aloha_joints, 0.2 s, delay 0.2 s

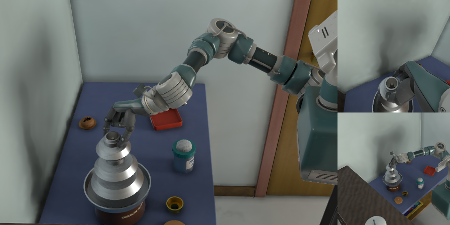R joints 111 10 -94 89 -119 79 -50, 624 149 304, 35 48 -80, 82 -57 1, 29, tips 15 16 124, 15 74 126, 7 45 63, -10 42 56, -22 42 51. Torso joints 621. Base. Camera 322 929 1051, 14 -77 -63, -98 -19 0
[1.944, 0.173, -1.644, 1.548, -2.071, 1.371, -0.865, 0.30, 0.015, 0.016, 0.124, 0.015, 0.074, 0.126, 0.007, 0.045, 0.063, -0.010, 0.042, 0.056, -0.022, 0.042, 0.051, 0.621, 0.000, 0.000, 0.000]

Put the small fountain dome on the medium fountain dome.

[1.930, 0.175, -1.655, 1.561, -2.087, 1.364, -0.849, 0.14, 0.017, 0.028, 0.122, 0.016, 0.061, 0.123, 0.007, 0.045, 0.063, -0.010, 0.043, 0.056, -0.022, 0.042, 0.051, 0.621, 0.000, 0.000, 0.000]
